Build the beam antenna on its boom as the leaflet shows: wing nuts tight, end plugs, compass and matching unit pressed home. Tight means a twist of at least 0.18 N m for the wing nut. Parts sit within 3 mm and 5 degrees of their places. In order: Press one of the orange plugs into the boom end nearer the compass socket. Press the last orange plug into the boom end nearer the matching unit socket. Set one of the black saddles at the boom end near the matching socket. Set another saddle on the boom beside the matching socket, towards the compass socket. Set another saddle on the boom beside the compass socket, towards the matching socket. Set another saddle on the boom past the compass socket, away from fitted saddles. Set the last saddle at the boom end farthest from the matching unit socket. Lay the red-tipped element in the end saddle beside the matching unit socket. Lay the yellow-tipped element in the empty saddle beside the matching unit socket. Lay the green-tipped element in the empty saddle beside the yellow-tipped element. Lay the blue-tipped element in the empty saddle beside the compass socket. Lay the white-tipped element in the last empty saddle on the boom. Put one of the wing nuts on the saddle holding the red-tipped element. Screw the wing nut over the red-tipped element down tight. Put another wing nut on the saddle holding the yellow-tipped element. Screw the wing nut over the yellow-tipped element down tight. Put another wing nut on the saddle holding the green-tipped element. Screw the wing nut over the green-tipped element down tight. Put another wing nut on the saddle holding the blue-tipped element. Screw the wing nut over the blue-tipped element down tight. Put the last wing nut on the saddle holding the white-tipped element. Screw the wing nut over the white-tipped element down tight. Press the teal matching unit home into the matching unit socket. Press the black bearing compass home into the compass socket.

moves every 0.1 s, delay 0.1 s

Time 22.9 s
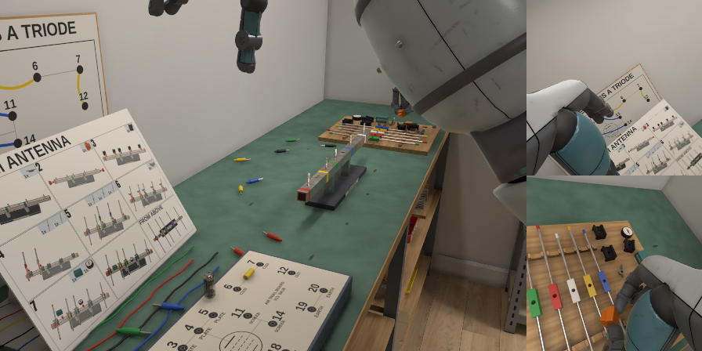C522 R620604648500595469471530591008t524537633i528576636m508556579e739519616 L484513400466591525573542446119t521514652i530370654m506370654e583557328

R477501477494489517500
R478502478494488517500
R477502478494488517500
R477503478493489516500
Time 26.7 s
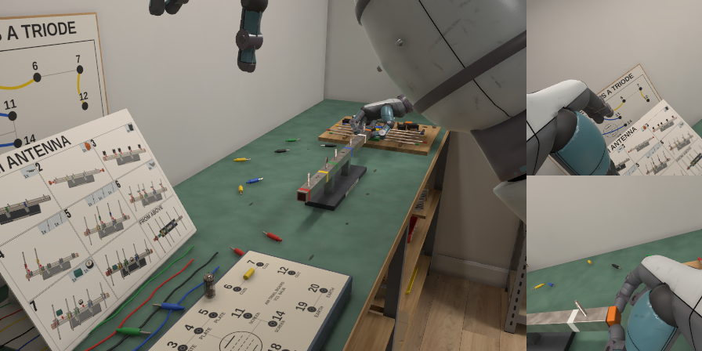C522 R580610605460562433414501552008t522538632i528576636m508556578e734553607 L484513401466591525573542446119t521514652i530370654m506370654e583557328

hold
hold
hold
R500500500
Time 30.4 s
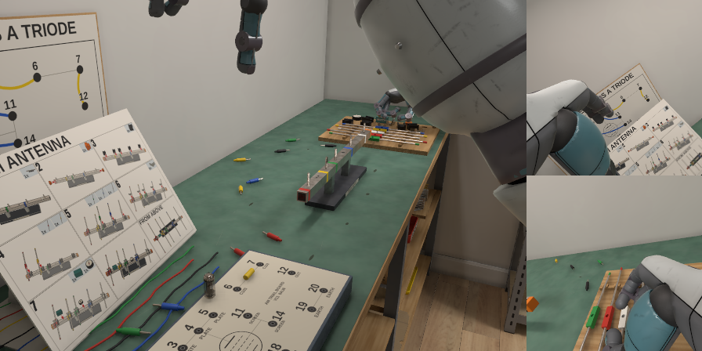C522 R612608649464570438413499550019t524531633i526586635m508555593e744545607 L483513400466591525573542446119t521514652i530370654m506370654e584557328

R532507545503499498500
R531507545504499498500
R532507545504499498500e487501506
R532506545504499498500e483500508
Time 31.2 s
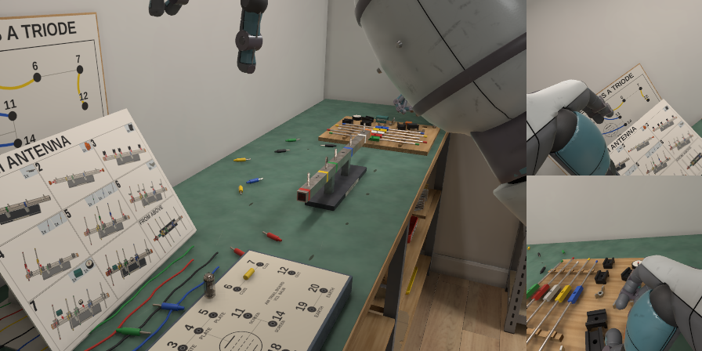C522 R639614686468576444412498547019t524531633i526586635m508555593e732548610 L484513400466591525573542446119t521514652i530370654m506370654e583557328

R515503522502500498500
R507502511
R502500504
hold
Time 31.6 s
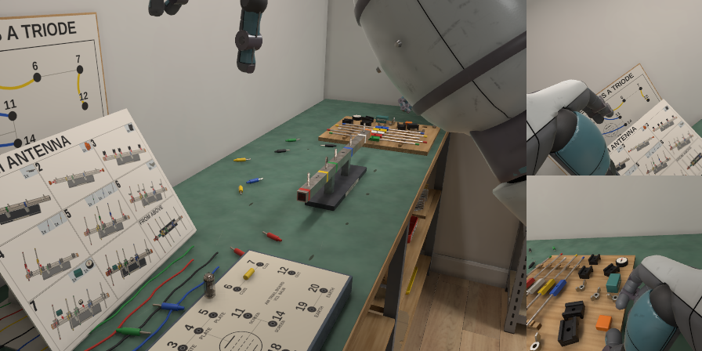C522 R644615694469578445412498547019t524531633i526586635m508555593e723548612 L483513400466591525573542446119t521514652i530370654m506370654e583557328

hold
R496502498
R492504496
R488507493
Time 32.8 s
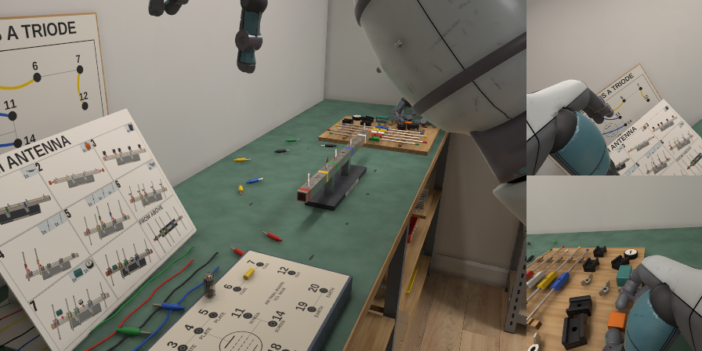C522 R638624689469578446412498547019t524531633i526585635m508555593e722554610 L484513400466591525573542446119t521514652i530370654m506370654e583557328

R500503500
hold
hold
Rt499501501i500499501
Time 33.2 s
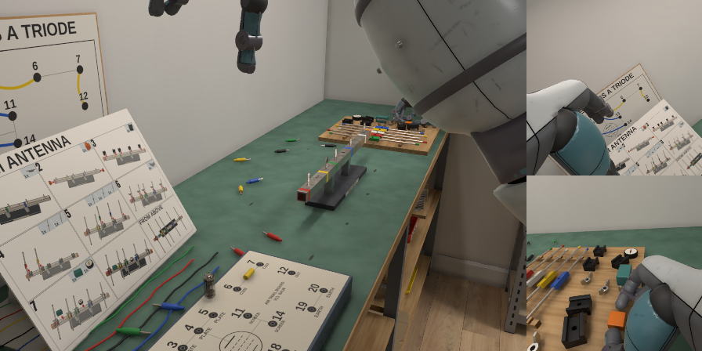C522 R638624688470578446412499547019t525531633i526585635m508555593e722554610 L484513400466591525573542446119t521514652i530370654m506370654e583557328

Rt499505501i500495501
Ri500495500
Rt499504500i500494499
Ri501494500
Rt499502500
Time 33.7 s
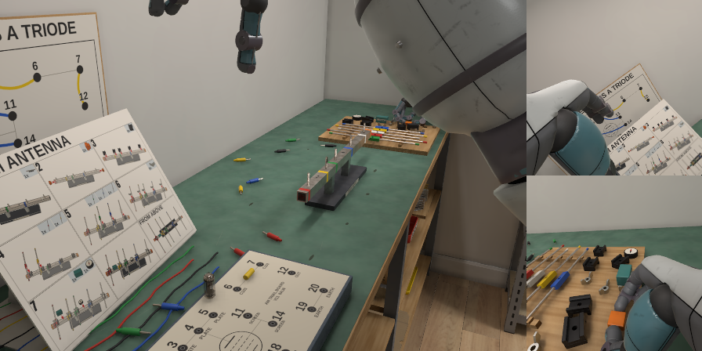C522 R638624688470578446412499547012t525535633i526579635m508555593e722554610 L484513400466591525573542446119t521514652i530370654m506370654e583557328

Rt499502500i501495500
Rt499503499i500496498m500500499
Rt500508496i502492495m500499496
Rt500512495i502488493
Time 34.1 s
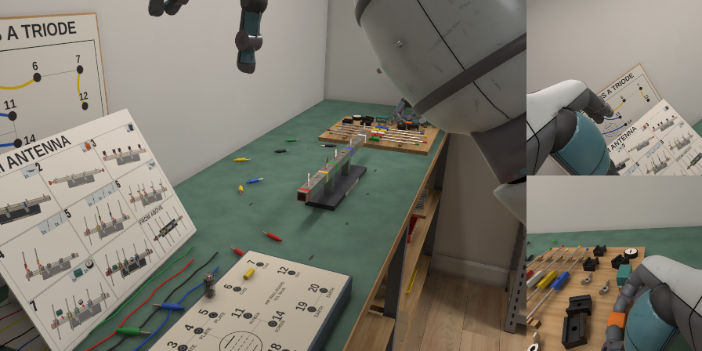C522 R638624688470578446412499547009t525536633i526576635m508555592e722554610 L484513400466591525573542446119t521514652i530370654m506370654e583557328

R500501500i502489494m500500496
R500498500t500513495i502487494m500500496
R500494500m500500496
R499486499t500511496i502488495m500500496
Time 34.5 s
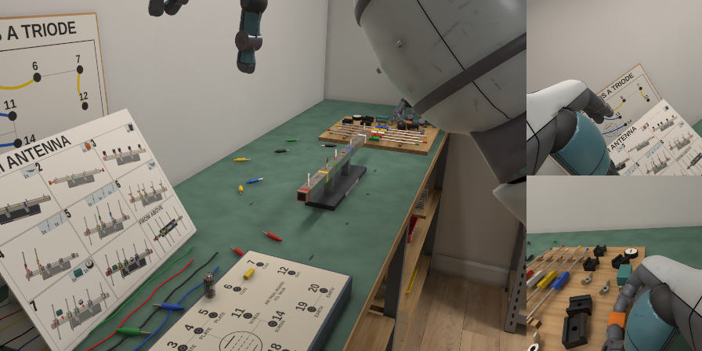C522 R637624688470578446412499547008t525537632i526576635m509554587e722554610 L483513400466591525573542446119t521514652i530370654m506370654e583557328

R496479498501500499500t501507498i502492497m500500496e513486503
R488474493503500499500t501505498i501493497m500500496
R478472488504500498500m500500496
R468473480505500497500m500501497
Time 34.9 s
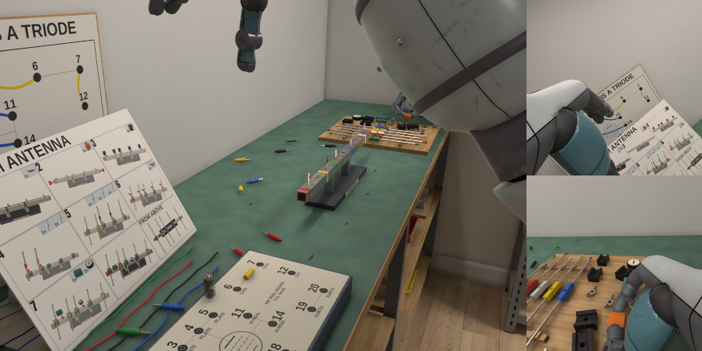C522 R634615687471580448412499547008t525537633i527576636m509554582e728549611 L484513400466591525573542446119t521514652i530370654m506370654e583557328

R461471476507500497500t500507498i501492496
R458471472508500497500t501508498i502491496m500501499
R459470471508500497500t501510497i502490495e510474506
R461470470508500497500t501511496i502488494e506473507
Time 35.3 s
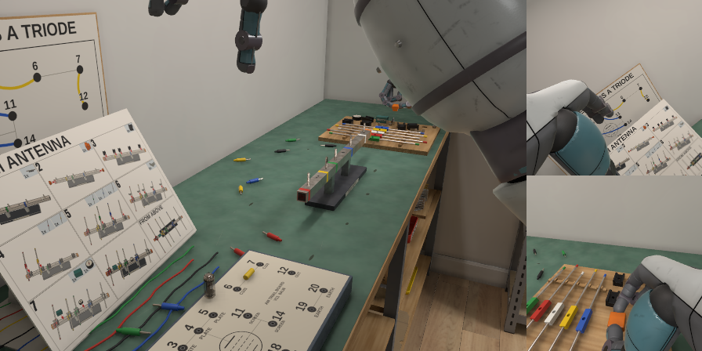C522 R619604677476586456412499547008t525537633i527576635m509555579e734541612 L483513400466591525573542446119t521514652i530370654m506370654e583557328

R462470470509500497500t501512495i502487493e502476507
R463473468508500497500t502513495e499482506
R464477467508500497500
R464484465508500497500
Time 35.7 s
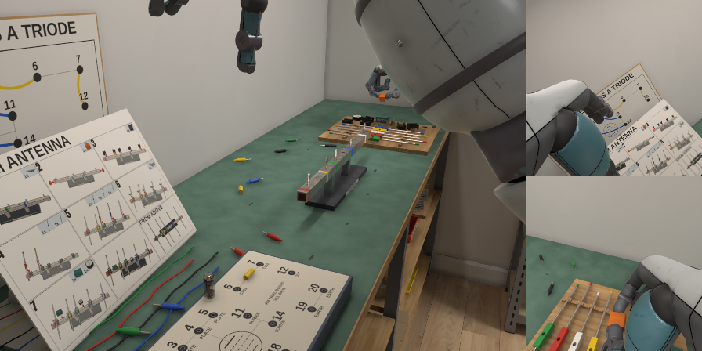C522 R603592665481592466411498546008t525537633i526576635m509555579e735532615 L484513400466591525573542446119t521514652i530370654m506370654e583557328

R464490462508500497500
R466496459508500497500
R467498458509500497500
R468499457509500497500
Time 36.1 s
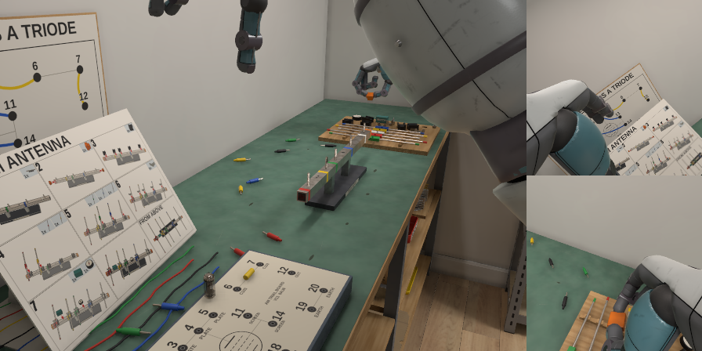C522 R589588650485596478411497546008t525537633i526576635m509555579e730533616 L483513400466591525573542446119t521514652i530370654m506370654e583557328

R470500456508500496500
R472499456508500496500
R473500455508500496500
R474500453508500496500
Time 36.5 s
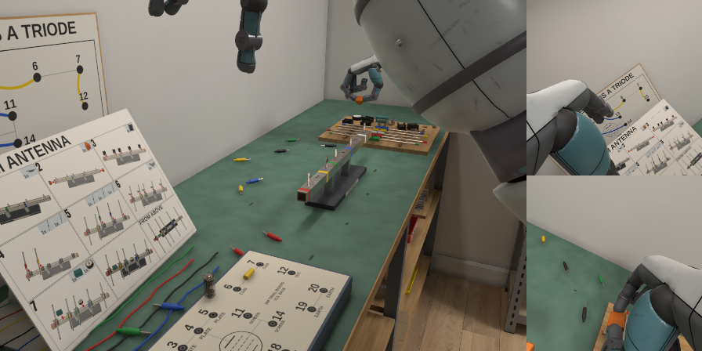C522 R576588632491599489411497546008t525537633i526576635m509555579e721541616 L483513400466591525573542446119t521514652i530370654m506370654e583557328

R476500453508500496500e468520496
R477500452508500496500
R478500452508499496500
R480501451508499496500
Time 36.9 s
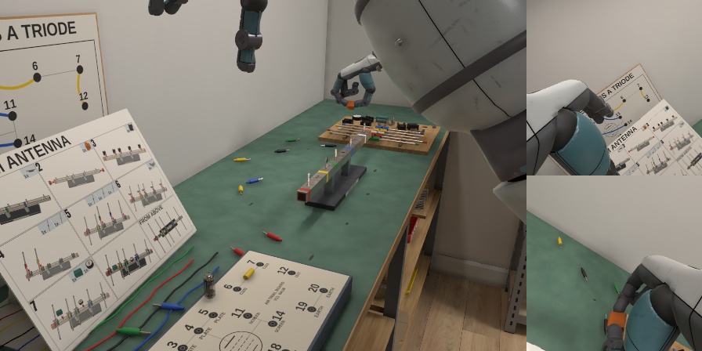C522 R567588612497600500411497545008t525537633i526576635m509555579e708549614 L484513400466591525573542446119t521514652i530370654m506370654e583556328

R482500454508500497500
R488500470505500498500
hold
R500499500
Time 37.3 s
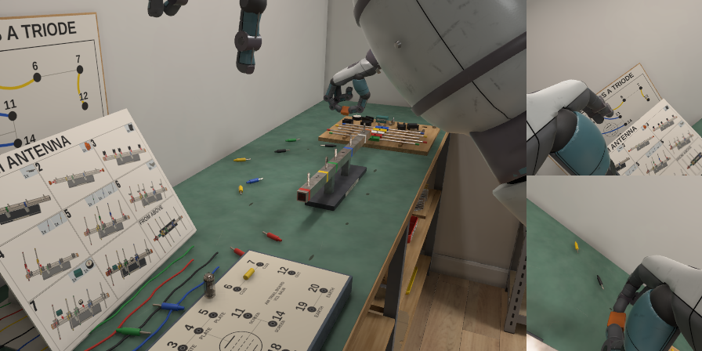C522 R560588597500600509410496544008t525537633i526576635m509555579e694558611 L483513400466591525573542446119t521514652i530370654m506370654e583557328

Rt501509497i502490495m500501499
Rt500505498i501494497
hold
R496501489502500499500
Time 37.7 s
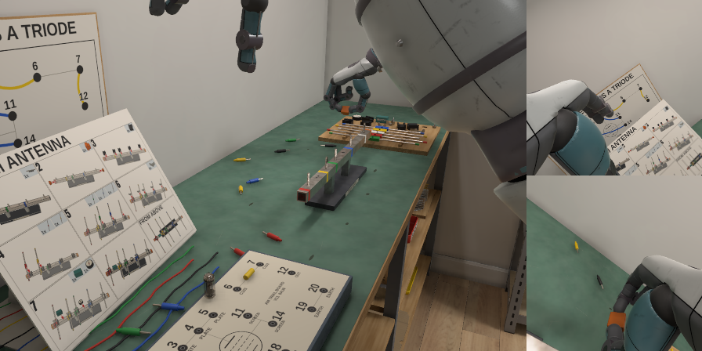C522 R561588598500600509410496544009t525536633i526576635m509556578e694558611 L484513401466591525573542446119t521514652i530370654m506370654e583557328

R489501470505500497500
R484501454508500496500t501506498i501493497e458514488
R482500448509500496500
R483500448509500496500t501508497i501492496
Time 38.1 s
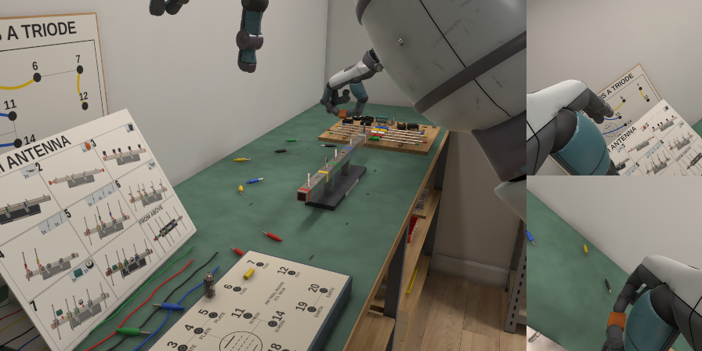C522 R556588585504599517410496544009t525536633i526576635m509556578e685561608 L484513401466591525573542446119t521514652i530370654m506370654e583557328

R484500448508500496500t501509497i502490495
R485500448508500495500t501510497i502489495e449511477
R485500448508500495500t501512496i502488494e448508476
R484501449509500496500t501513495i502487493e449506473
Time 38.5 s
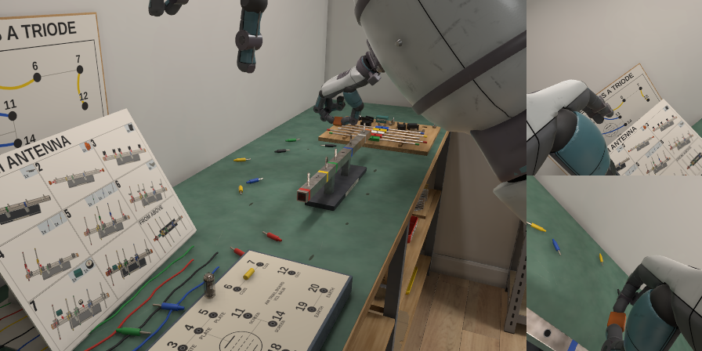C522 R550588564510596528410496543009t525537633i526575635m509556578e665567600 L484513401466591525573542446119t521514652i530370654m506370654e583556328

R484502448508500496500e450506470
R484500448508500496500
R485501448508500495500
R487501454508500496500e453486477
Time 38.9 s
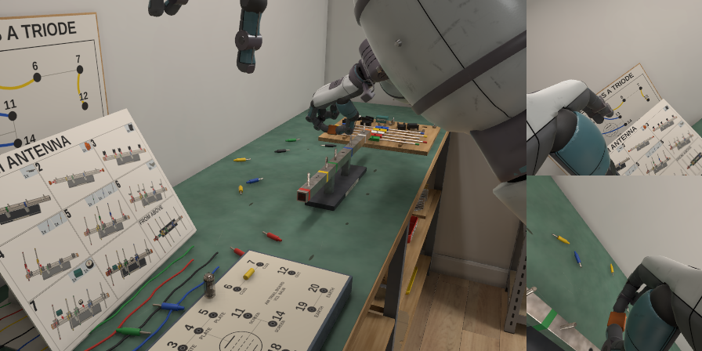C522 R544588543515591539410496543009t525537633i526575635m509556578e644570588 L483513400466591525573542446119t521514652i530370654m506370654e583556328

R489500463506499497500e456458498
R491499474504499498500e459440509
R493500478503500498500e462441505
R492501474503500498500e460445495
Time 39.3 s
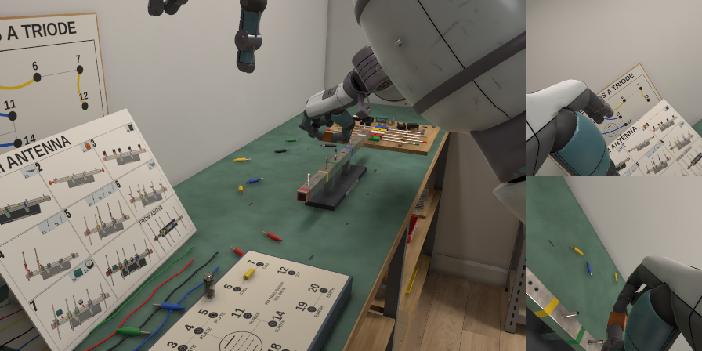C522 R539588529518586548409495542009t525537633i527575635m509556578e625556583 L483513400466591525573542446119t521514652i530370654m506370654e583556328

R489501464504500497500e452442481
R485500456505500496500e447441467
R483500452506501496500e448446454
R482501451507501496500e452455445
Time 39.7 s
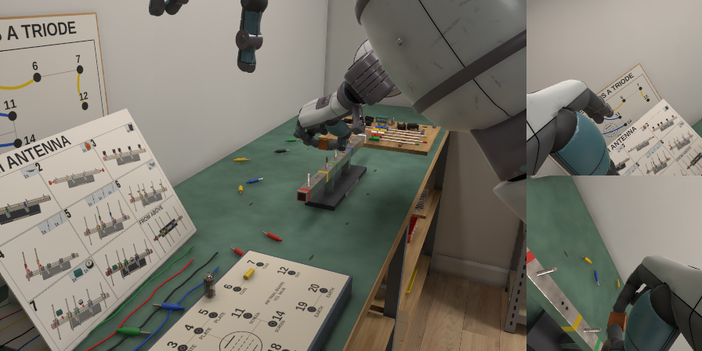C522 R535588514521581555409496541009t525537633i527575635m509556578e606532576 L484513401466591525573542446119t521514652i530370654m506370654e583556328

R482500451507500496500e458464440
R481501451507499496500e465473437
R479501452507499496500e471480435
R479504453507500496500e477488435
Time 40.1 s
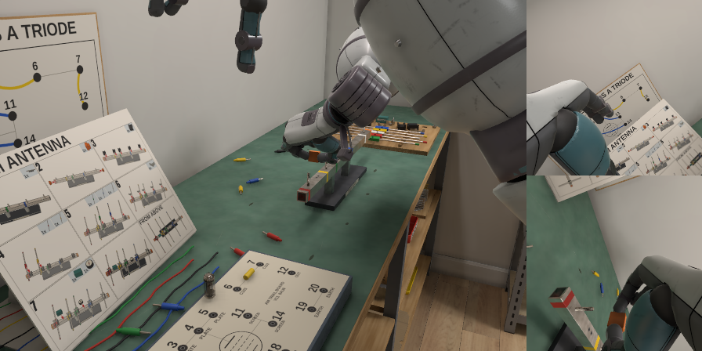C522 R527588494526573564409496541009t525537633i526575635m509556578e588517551 L483513400466591525573542446119t521514652i530370654m506370654e583556328

R481511457507500496500e483500438
R482516464507499497500
R487521477505499498500
R493521489503499499500e499520478
